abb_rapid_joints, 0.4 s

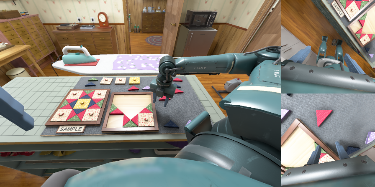R joints 103 82 -111 126 -93 82 107, 337 -340 67, 0 1 -100, -89 -45 0, 48. L joints 146 37 -101 120 -40 90 -101, 268 106 332, 0 0 -100, 0 -100 0, 110. Torso joints 397. Base. Head -35 43. Camera 97 -48 470, 60 -42 -68, -58 -82 0
T_ROB_R: MoveAbsJ [102.9,82.2,-111.4,126.4,-93.4,81.9,107.2], vmax, fine, tool0;
T_ROB_R: g_MoveTo 48.1;
T_ROB_L: MoveAbsJ [145.9,36.7,-100.5,120.2,-39.9,89.7,-100.8], vmax, fine, tool0;
T_ROB_L: g_MoveTo 110.0;
Set_torso [396.5];
Set_base [0.0,0.0,0.0];
Set_head [-35.2,43.0];

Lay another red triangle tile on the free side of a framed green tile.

T_ROB_R: MoveAbsJ [101.2,89.0,-108.1,109.9,-91.9,83.6,114.5], vmax, fine, tool0;
T_ROB_L: MoveAbsJ [145.9,36.7,-100.6,120.1,-39.9,89.8,-100.9], vmax, fine, tool0;
Set_head [-35.0,43.0];
